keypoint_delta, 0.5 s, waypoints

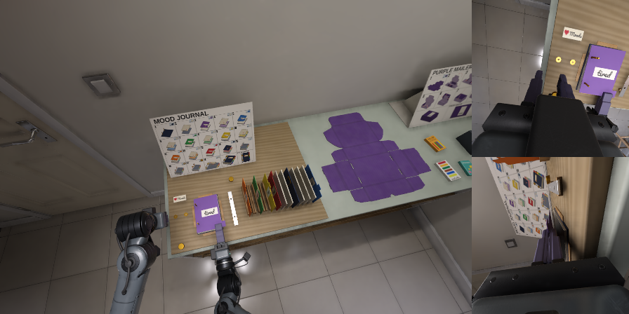R -71 844 120, -22 9 97, 6 100 -7, 1. L -279 743 130, -5 97 25, 98 0 21, 30. Base. Head 0 62. Camera 1689, 0 88 47, 100 0 0

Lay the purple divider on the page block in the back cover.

R500502500499488501501512499 B500500500
